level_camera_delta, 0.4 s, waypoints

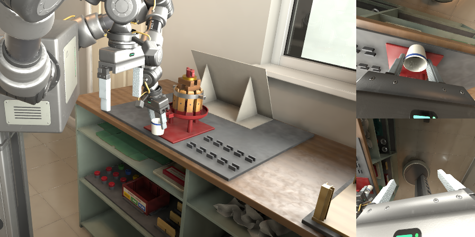R -110 271 767, 0 100 0, -47 0 -88, 110. L -36 531 1243, 19 97 18, -69 0 72, 54. Base. Camera 598, 3 38 93, 100 -8 0

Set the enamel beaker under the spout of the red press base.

R500500500 L524502523499500500490 B500500500
